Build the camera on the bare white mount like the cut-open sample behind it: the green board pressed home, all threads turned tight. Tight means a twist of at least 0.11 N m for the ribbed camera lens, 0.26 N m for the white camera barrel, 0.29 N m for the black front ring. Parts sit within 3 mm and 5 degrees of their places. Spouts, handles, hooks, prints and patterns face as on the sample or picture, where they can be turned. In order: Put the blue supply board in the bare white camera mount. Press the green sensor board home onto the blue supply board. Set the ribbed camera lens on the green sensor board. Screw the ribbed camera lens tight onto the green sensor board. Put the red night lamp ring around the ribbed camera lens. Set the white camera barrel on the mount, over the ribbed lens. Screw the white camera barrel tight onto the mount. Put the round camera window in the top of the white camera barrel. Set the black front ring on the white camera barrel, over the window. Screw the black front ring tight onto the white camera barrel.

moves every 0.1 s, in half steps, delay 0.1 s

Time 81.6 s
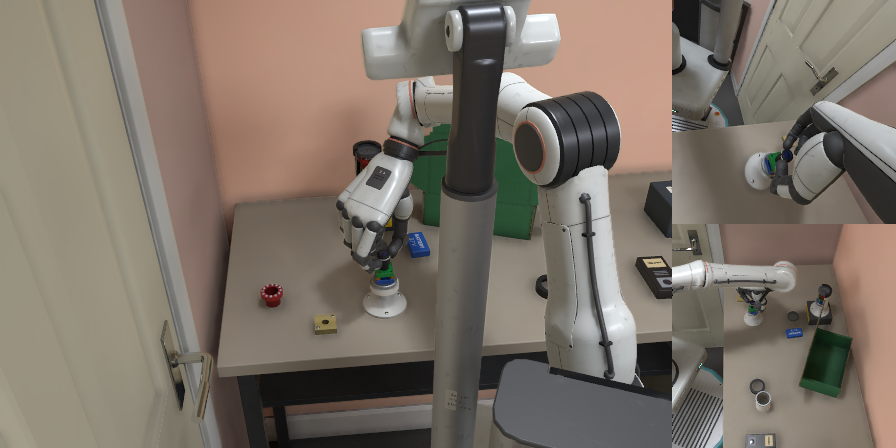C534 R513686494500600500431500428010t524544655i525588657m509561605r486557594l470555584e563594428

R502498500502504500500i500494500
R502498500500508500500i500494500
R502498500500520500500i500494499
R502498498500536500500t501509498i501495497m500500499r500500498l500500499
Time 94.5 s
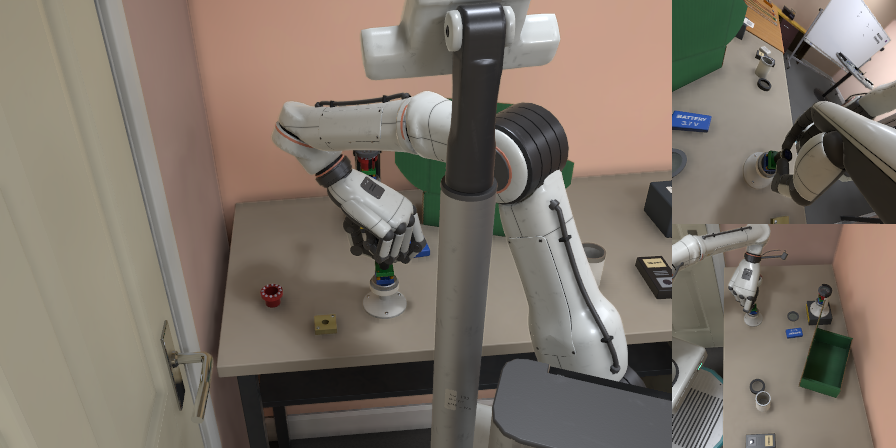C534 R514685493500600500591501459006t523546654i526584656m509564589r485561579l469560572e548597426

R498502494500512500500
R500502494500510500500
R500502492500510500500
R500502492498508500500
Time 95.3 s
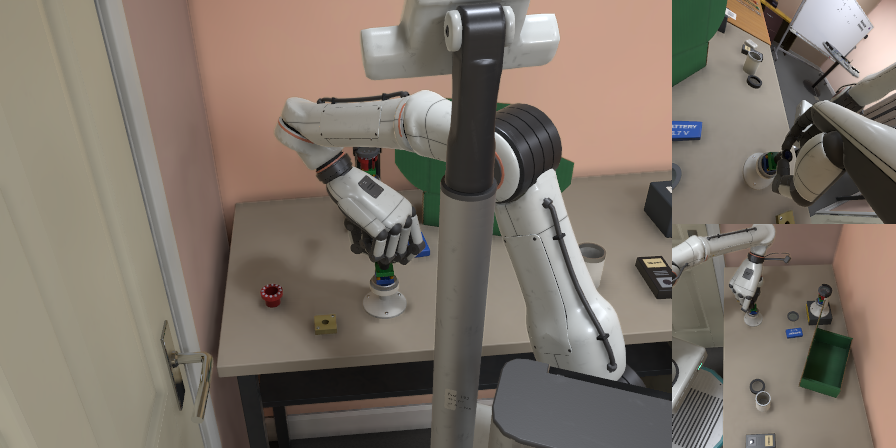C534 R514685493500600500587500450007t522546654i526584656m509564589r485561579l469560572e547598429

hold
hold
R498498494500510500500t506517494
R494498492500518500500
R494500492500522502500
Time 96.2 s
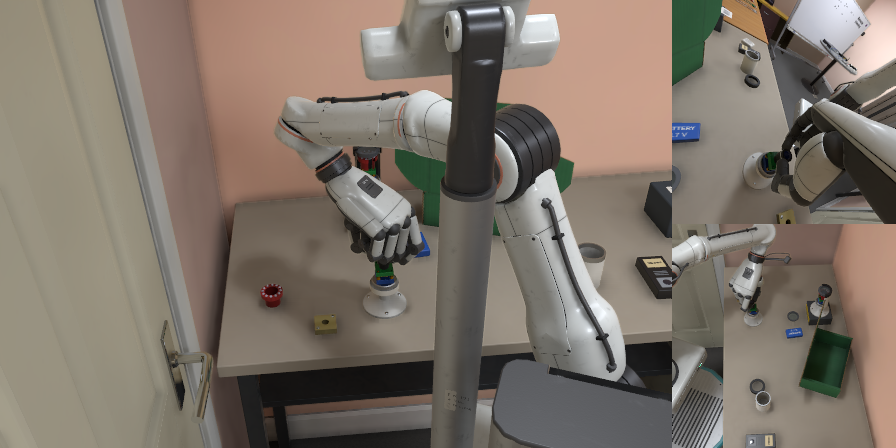C534 R514685493501600500585500447007t523546654i526584656m509564589r485561579l469560572e547598429

hold
Rt504513495i502487493
Rt501504499i500496498
Rt500499500i500501500
Rt500499500
Rt501498500i500502500
Rt501498500i500502500
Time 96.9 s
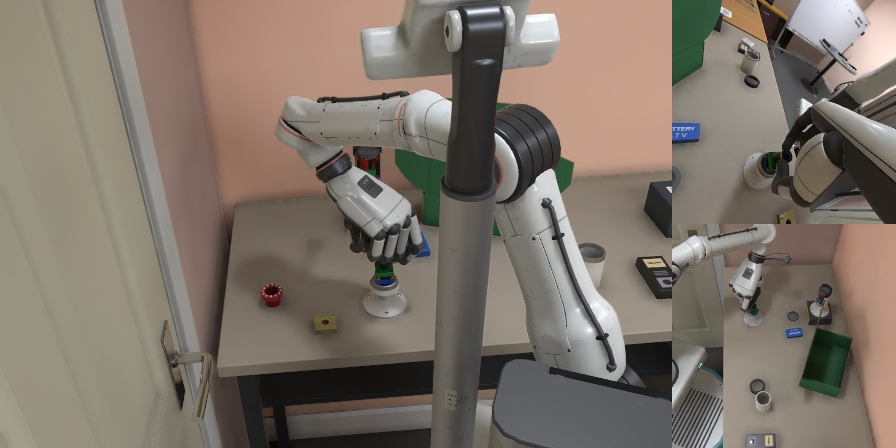C534 R514685493501600500585500447009t522544654i526585657m509564589r485561579l469560572e547598429

Rt501494501i499508500m500499503r500499502l500499502
Rt501493500i499509500m500499508r501496505
Rt501496500i499507500m500499508r500497508l500498506
Rt501500500m500500509r500499506l501497508
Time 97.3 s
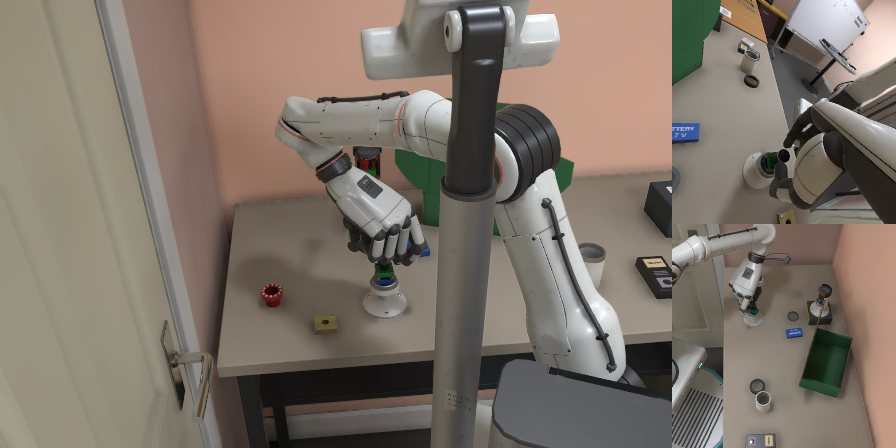C534 R514685493501600500585500447019t524537655i525593657m509562594r486558583l468559574e547598429

Rt500502500m499500508r500500504l501499505
Rm499500507r500500503l500501504
Rr500500503l501500502
Rr500500503
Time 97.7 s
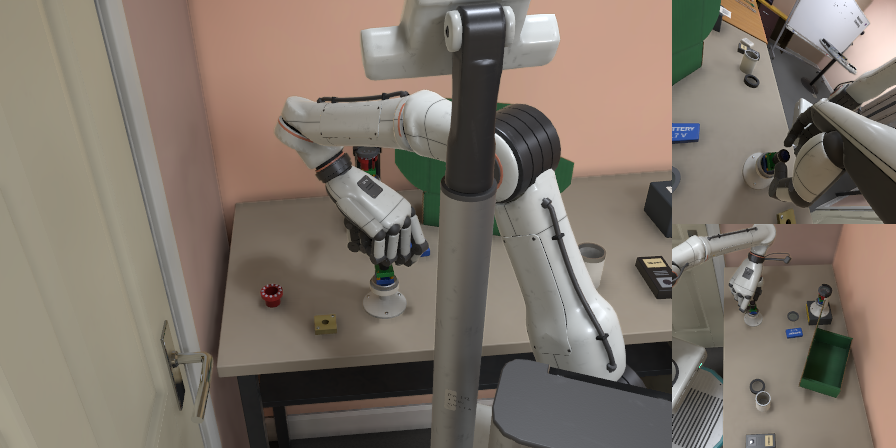C534 R514685493501600500585500447018t524539655i525595657m509562604r486557589l469558581e547598429

Rr500500503l501499501
R502496498r500500503l500499502
R502486498l500499502
R500472500t500497500i499502500m500500501
R494458500500492500500t499491503i498508503r500500501
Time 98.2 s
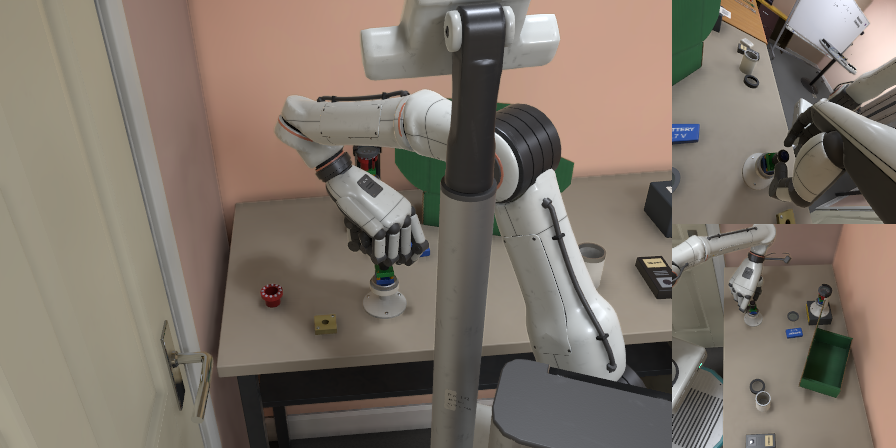C534 R514684493501600500585500447018t524539655i525595657m508562605r486557593l469556584e547598429

R482456501500480500500t497491505i498509505
R460468504500460500500l501500500
R442486506500444500500t498497503
R438500506500434498500t501499501
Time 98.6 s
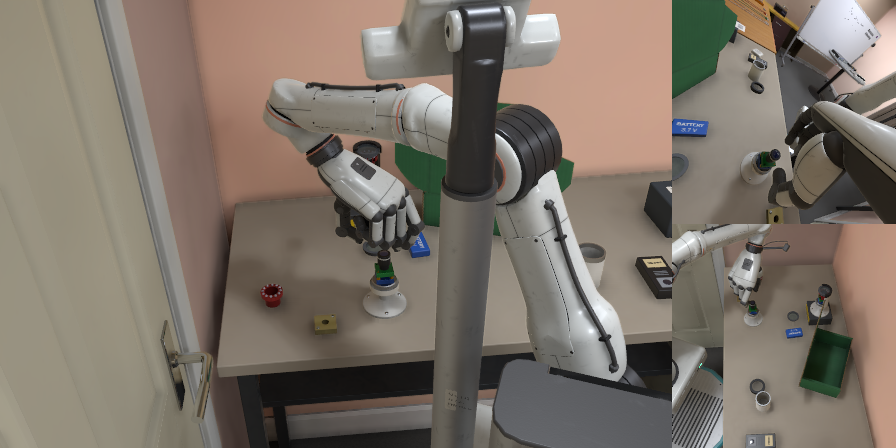C534 R509675494500600500592500461032t522530659i522604661m508562606r486557594l469556584e546598427

R442506506502432500500t501500501
R444510505502428502500
R448510505502428502500
R452512505502430502500
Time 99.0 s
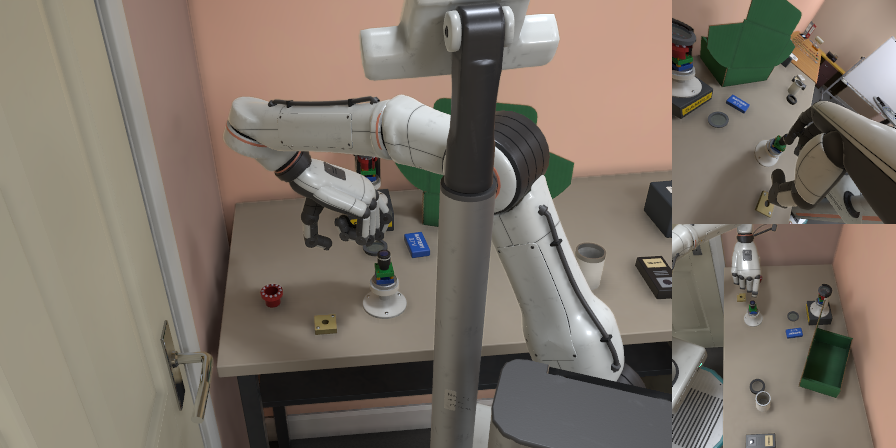C534 R496677496501600500599499511032t522529661i522604662m508562606r486557594l470556584e542597423

R454514505500428502500
R456516505500428502500
R456516503502430502500
R456518503502430502500
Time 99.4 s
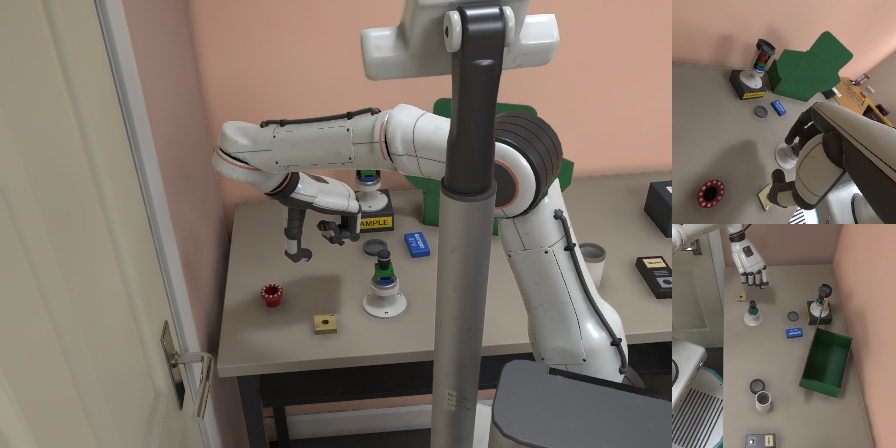C534 R486680497501600499580500560032t522529661i522604662m508562606r486557594l470556584e545595417

R456520503502428504500
R456524505500428504500
R456528505500428504500
R456532505502430504500
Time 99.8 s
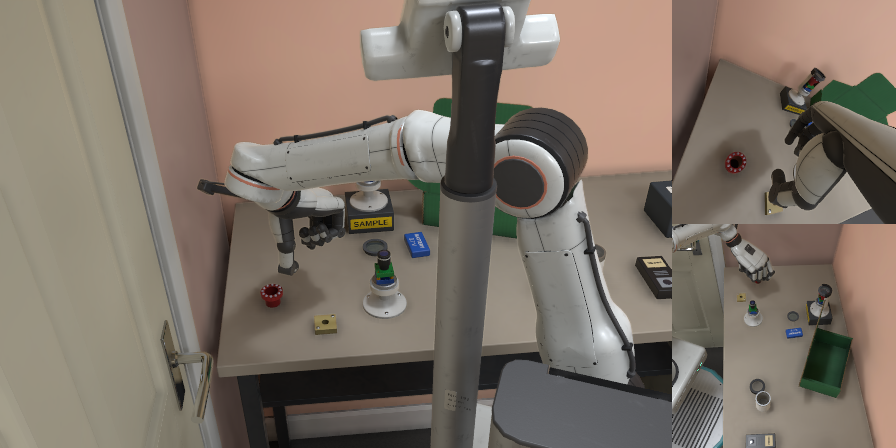C534 R476685498501600499538500593032t522529661i522604662m508562606r486557594l470556584e550592413

R458538503502432504500
R462544504500436504500
R468550504500444504500
R482542503502462506500
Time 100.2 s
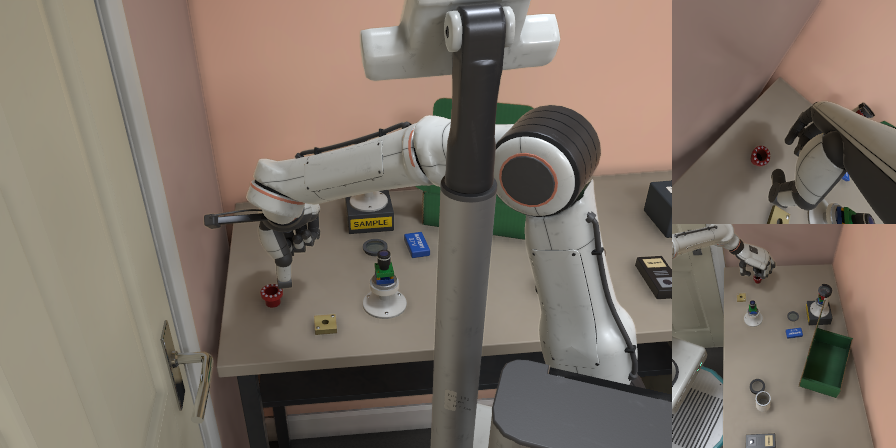C534 R466693500502600500487501599032t522529661i522604662m508562606r486557594l470556584e552592413

R494530500502478506500
R500514498500490504500
hold
hold
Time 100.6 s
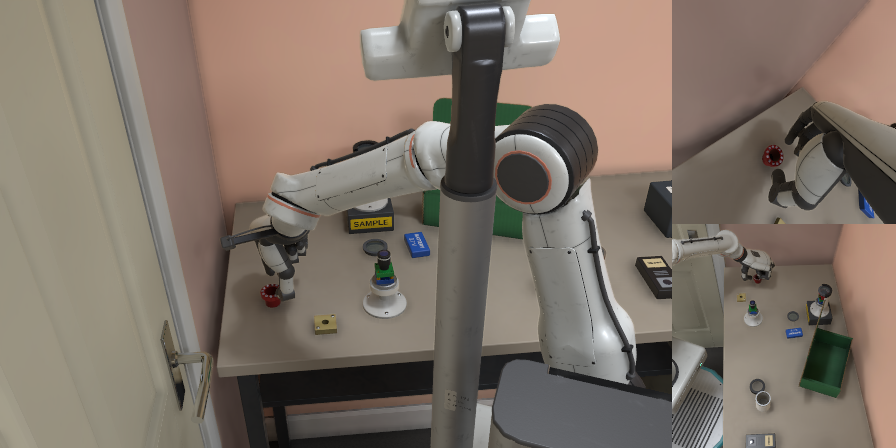C534 R463700500501600500468500595032t522529661i522604662m508562606r486557594l470556584e552592414

hold
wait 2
R502500500
R502500502
hold
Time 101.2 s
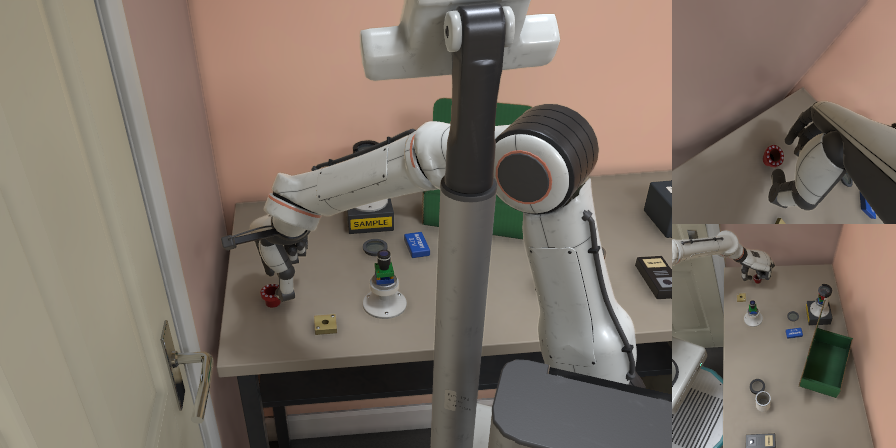C534 R463700500500600500468500595032t522529661i522604662m508562606r486557594l470556584e552592414

hold
hold
R496506500
R492516500
R490524499
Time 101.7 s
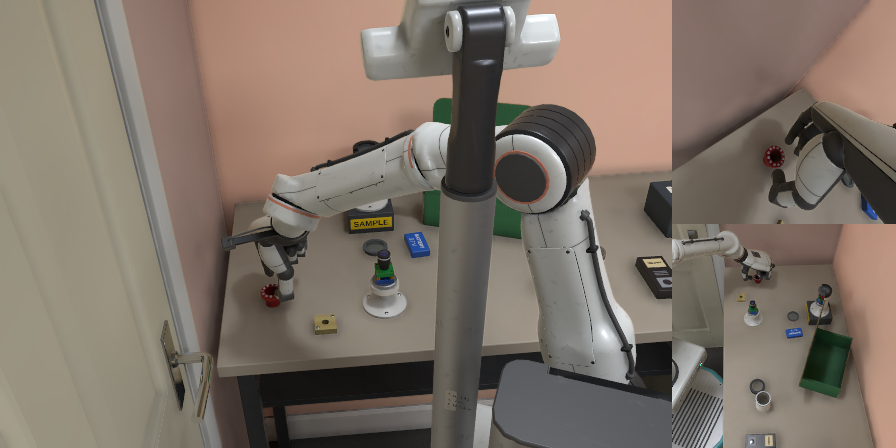C534 R462701501500600500468500595032t522529661i522604662m508562606r486557594l470556584e552592414

R492526500
R496522500
R502518500
R502508500
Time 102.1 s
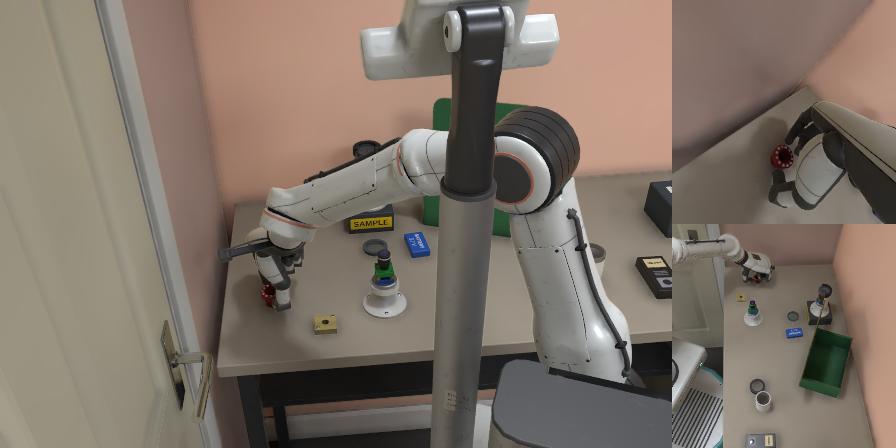C534 R461707501500600500468500595032t522529661i522604662m508562606r486557594l470556584e548594417

R502502498
hold
Rt501502495i501497495
Rt501504494i501495495
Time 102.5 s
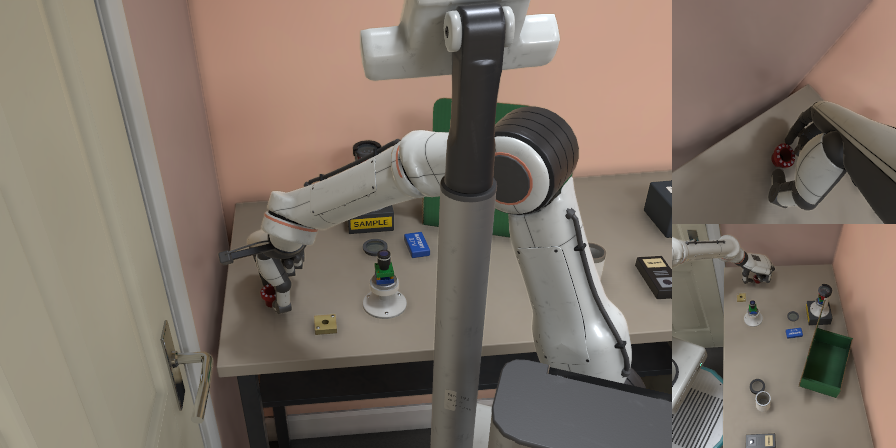C534 R461708501500600500468500595032t522529661i522604662m508562606r486557594l470556584e548594417

Rt501504495i501495496
Ri500496499
Rt500502499i500495499
Ri501494500
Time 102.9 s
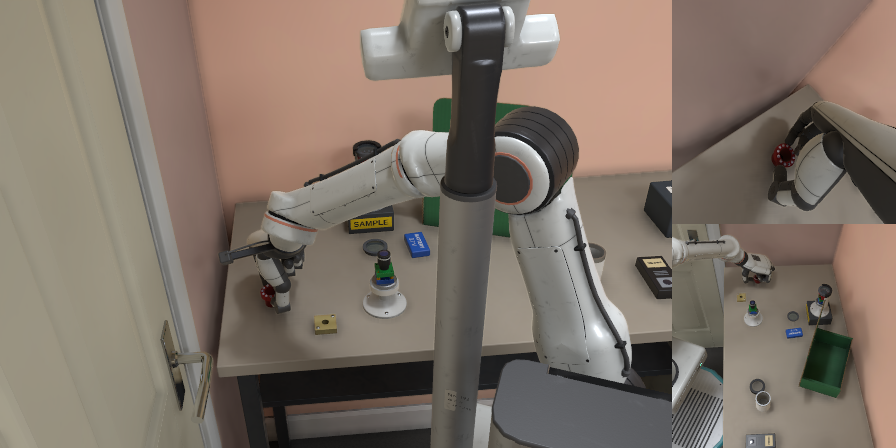C534 R461708501500600500468500595025t523534655i524598657m508562606r486557594l470556584e548594417

Rt501502500i501495500
Ri500499500
Rt500504499i500499498m500500498r500500499l500500499
Rt500507499i500496498m500499495r500500496l500500496
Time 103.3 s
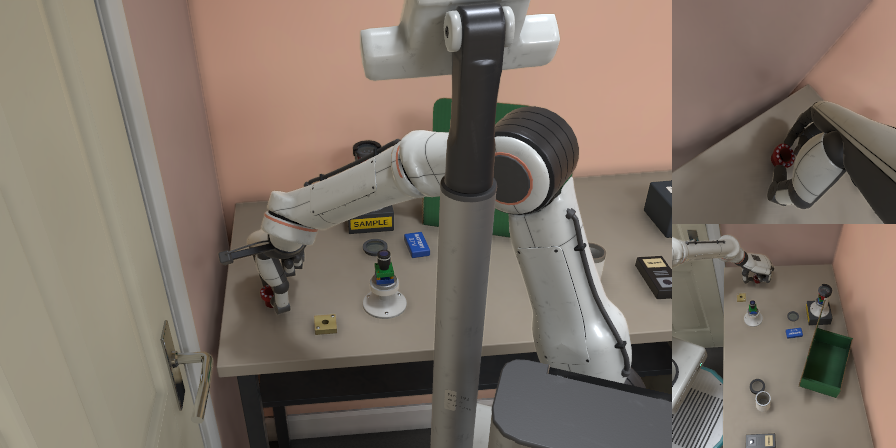C534 R461708501500600500468500595023t524534655i524595657m508562606r486557594l470556584e548594417

Rt500507498l501500496
Ri501495498m500500495r500500496l501501496
Rt500506498i501494498m501500495r500500496l501501496
Rr500500496
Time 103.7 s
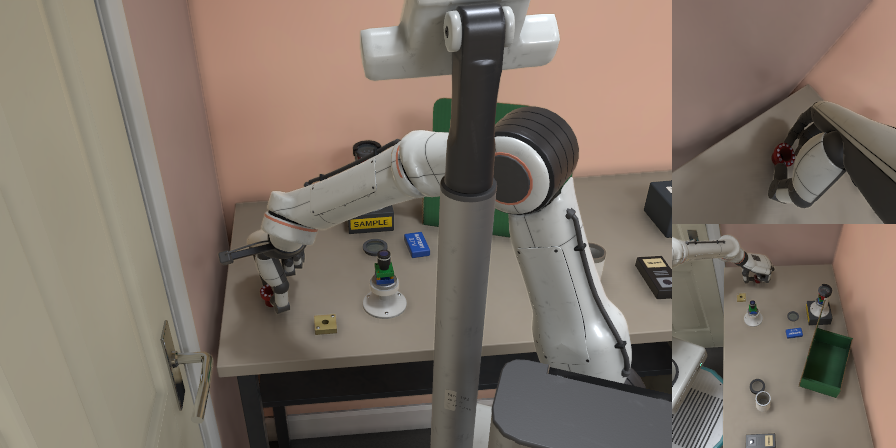C534 R461708501500600500468500595020t524537654i524595656m509562599r486557589l470556580e548594417

Rt500505499m500500496r500501496l500501497
R502498500m500500496r500501496l500501497
R502490500
R504480500500498500500m500500496r499501496l500501497
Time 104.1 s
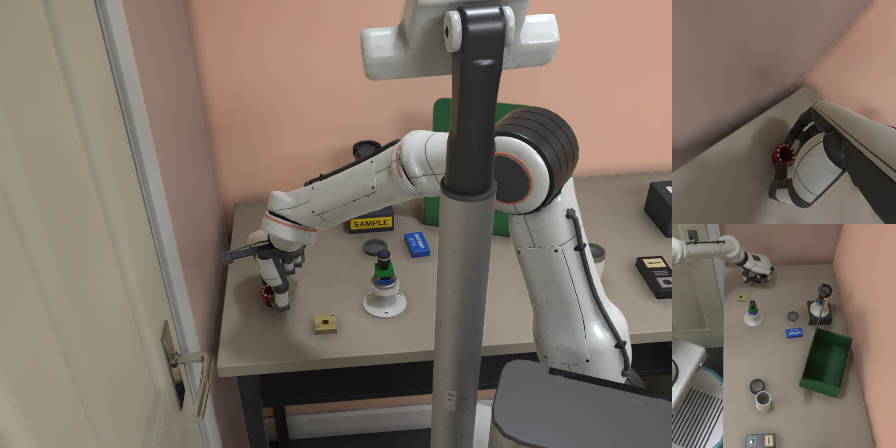C534 R461708501500600500468500595020t524537654i524595656m509562594r486558584l470558576e548594417

R512466499
R524456497500496500500m500501497r499501497l500501498
R542444495500494500500
R558434494500492500500m500502498r500502499l500501499
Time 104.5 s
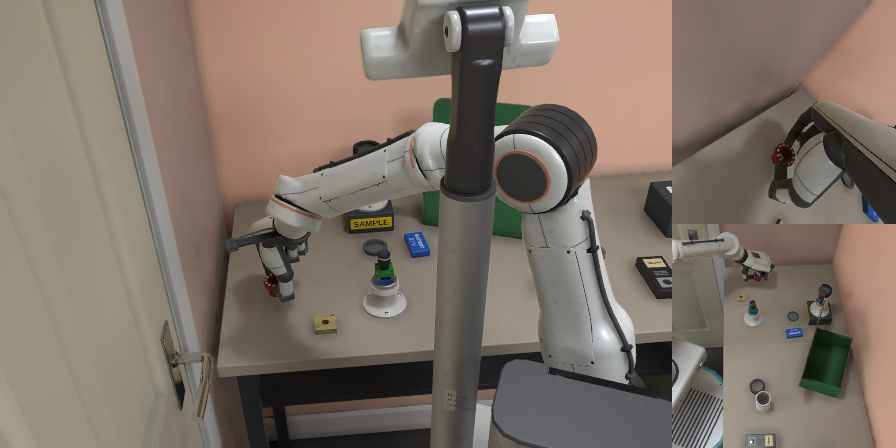C534 R464700500500600500465500594020t524537654i524595656m509562590r486559581l469559573e552592414

R570432494500488500500
R579434493500486500500
R583436491498486498500r500502499
R585440491498486498500
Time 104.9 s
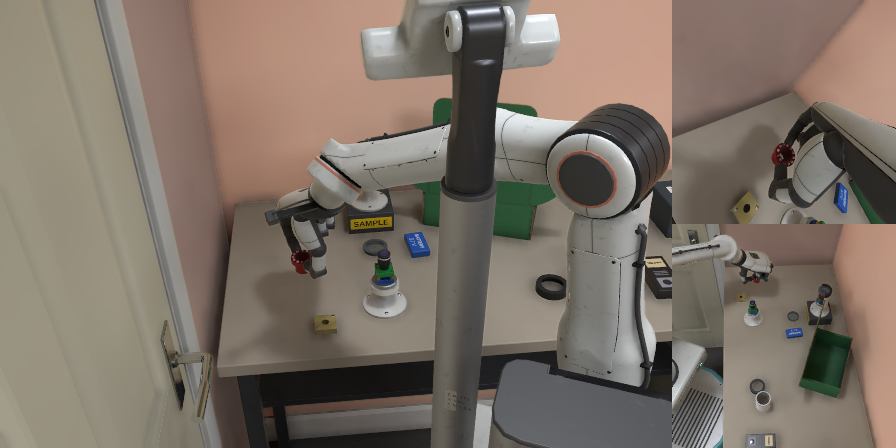C534 R480686499499600501457499590021t524537654i524595656m509564589r486560580l469560572e566588404

R587444491498484498500
R589450491498486498500
R595456492498488498500
R593468492498488498500
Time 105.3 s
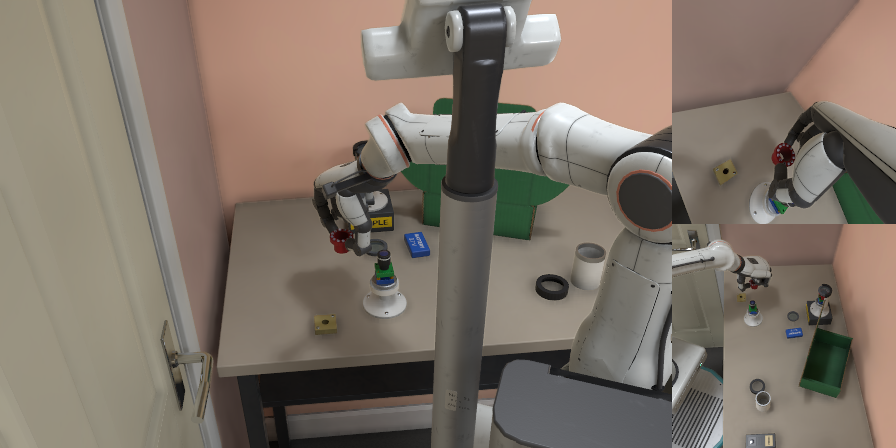C534 R498675496499600501448499585021t524537654i524595656m509564589r486561579l469560572e578588391

R579490493498490498500
R560510494498494498500
R536524496
R516524499
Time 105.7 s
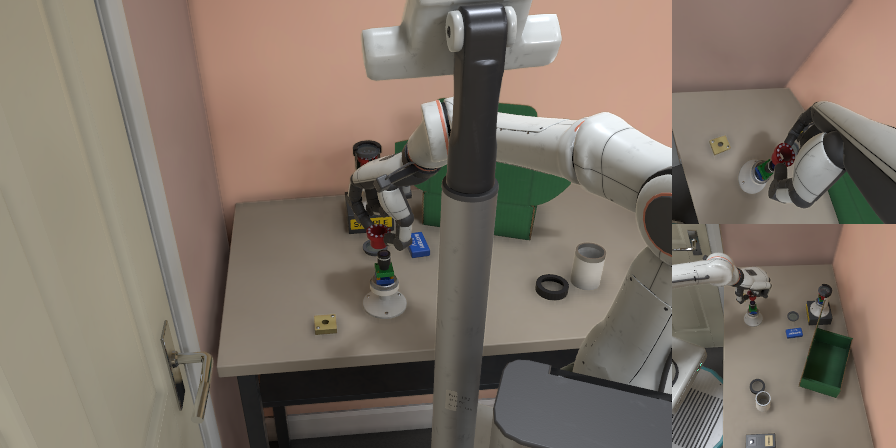C534 R513674495499600501442499582021t524537654i524595656m509564589r486561579l469560572e582590381

R506516500
hold
hold
hold
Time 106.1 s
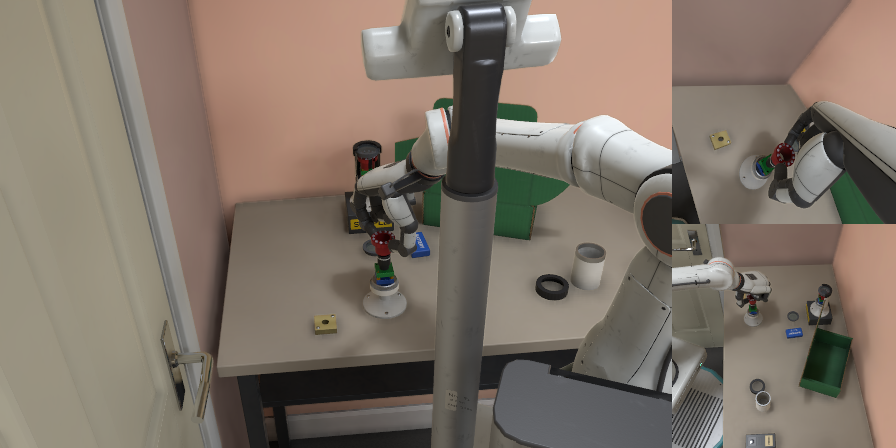C534 R514677495500600500442500582021t524537654i524595656m509564589r486561579l469560572e582590381

R502498498500498500500
hold
hold
R502500500
R502504498500496500500
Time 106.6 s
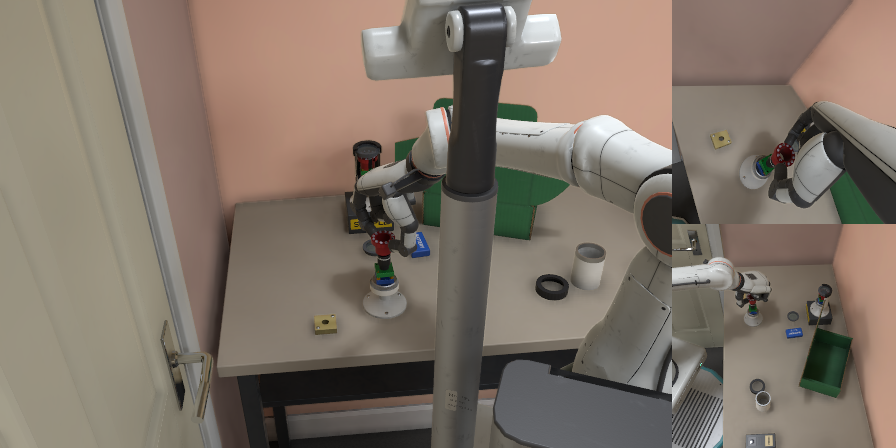C534 R514677495500600500442500581021t524537654i524595656m509564589r486561579l469560572e582590381

R502508498500492500500
R502510498500492500500
R502510500
R502508500
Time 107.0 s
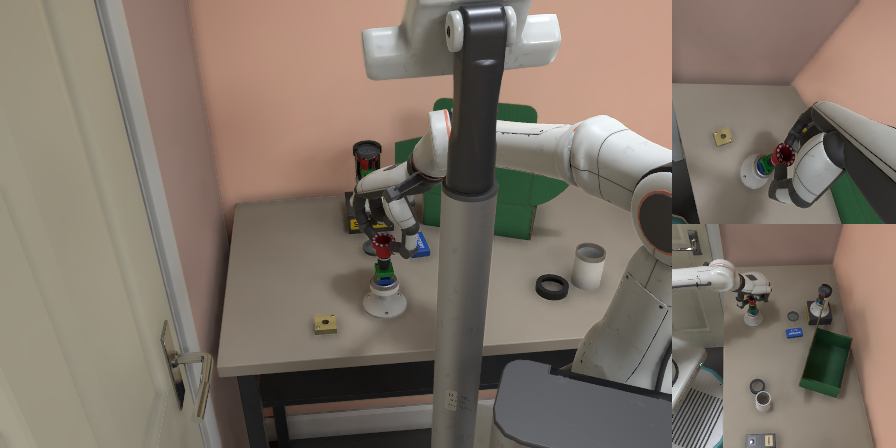C534 R514678494501600500438500579021t524537654i524595656m509564589r486561579l469560572e581589382

R502506500500500502500
R502506500
R502508498
R502510498
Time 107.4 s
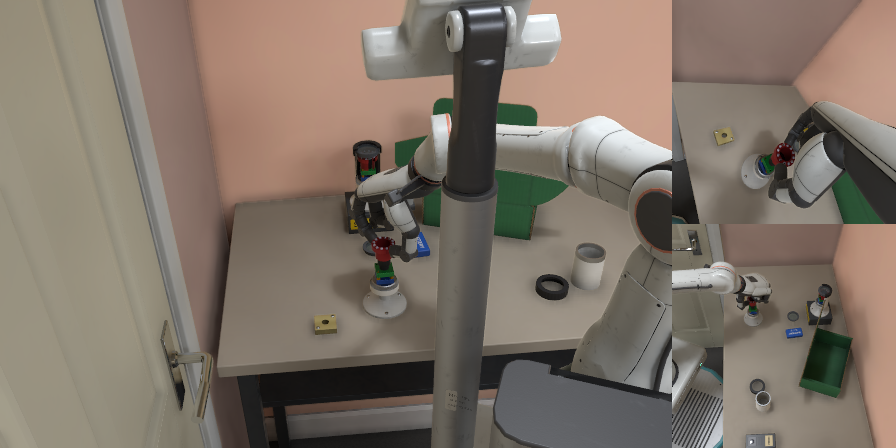C534 R514680495500600500438500578021t524537654i524595656m509564589r486561579l469560572e581589382

R502512498
R502512500
R502510500
R502508498
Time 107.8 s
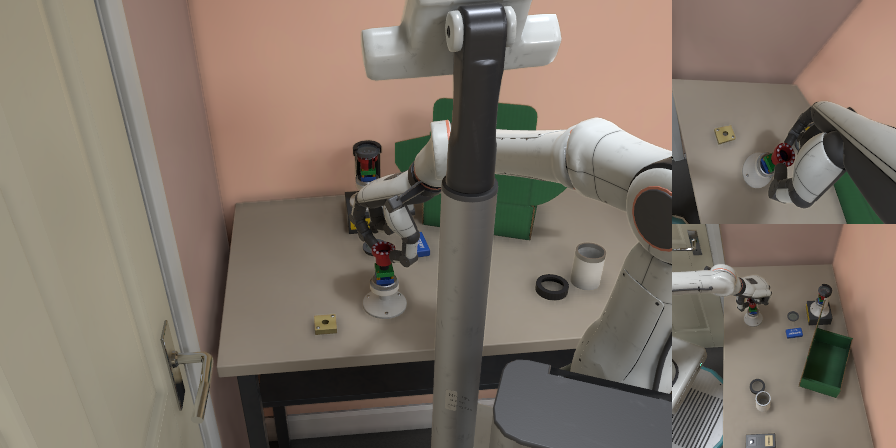C534 R514683495500600500438500578021t524537654i524595656m509564589r486561579l469560572e580589383

R502510498
R502510500
R502510500
R502510498
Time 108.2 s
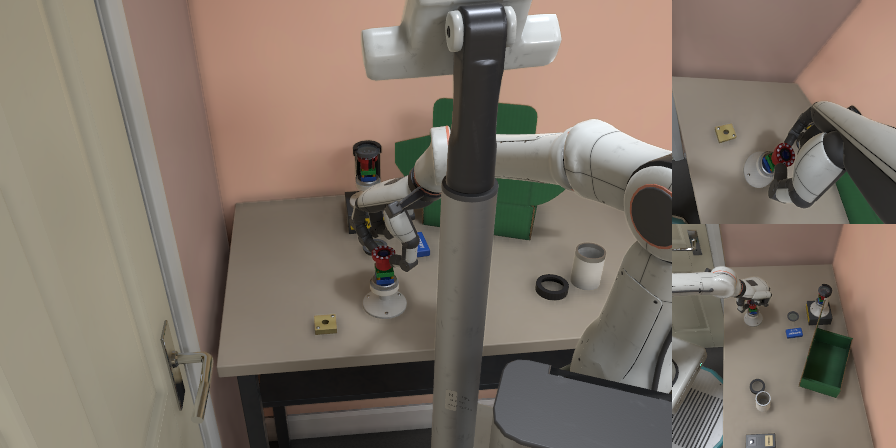C534 R514685495500600500438500578021t524537654i524595656m509564589r486561579l469560572e580589384

R502510498
R502510498
R502512498
R502498498
